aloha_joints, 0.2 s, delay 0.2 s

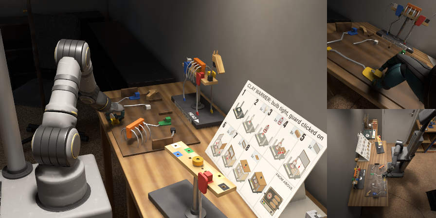R joints -64 40 7 100 -83 31 146, 309 480 30, 0 38 -93, 100 2 0, 17, tips 13 19 105, 13 60 105, 6 36 62. Torso joints 575. Base. Camera 43 -902 761, 29 85 -44, 95 -32 0
[-1.116, 0.699, 0.123, 1.746, -1.445, 0.534, 2.546, 0.21, 0.013, 0.019, 0.105, 0.013, 0.060, 0.105, 0.006, 0.036, 0.062, 0.575, 0.000, 0.000, 0.000]

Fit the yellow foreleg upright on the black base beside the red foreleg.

[-1.118, 0.703, 0.122, 1.743, -1.447, 0.534, 2.550, 0.12, 0.013, 0.024, 0.105, 0.013, 0.055, 0.105, 0.006, 0.037, 0.061, 0.575, 0.000, 0.000, 0.000]
